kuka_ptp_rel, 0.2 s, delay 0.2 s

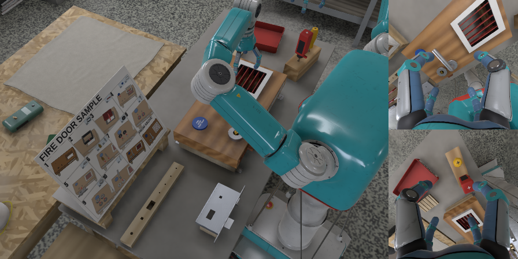R joints 110 96 -91 104 -67 98 104, 392 -432 334, 0 0 -100, -29 96 0, 97, tips 0 -57 123, 54 0 123, 0 54 123, -53 0 123. L joints 114 32 -75 85 -65 94 6, 408 6 338, 0 0 -100, 29 -96 0, 96, tips 0 57 124, 53 0 124, 0 -53 124, -53 0 124. Torso joints 441. Base. Camera -55 842 1229, 37 -47 -80, -79 -62 -1

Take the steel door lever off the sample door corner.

R: PTP_REL {A1 -0.98, A2 0.52, A3 0.74, A4 1.06, A5 -0.16, A6 -0.41, A7 -7.95}
R: GRIP(78.2)
R: SET_thumb({thumb_x 0.0, thumb_y 5.3, thumb_z -0.1})
R: SET_index({index_x 0.3, index_y 0.0, index_z -0.1})
R: SET_middle({middle_x 0.0, middle_y 0.4, middle_z -0.1})
R: SET_ring({ring_x -0.6, ring_y 0.0, ring_z -0.1})
L: PTP_REL {A1 0.08, A2 0.76, A3 -1.27, A4 2.39, A5 0.24, A6 -1.81, A7 9.27}
L: GRIP(74.2)
L: SET_thumb({thumb_x 0.0, thumb_y -5.1, thumb_z 0.0})
SET_base({forward 0.3, left 0.0, turn_left 0.00})
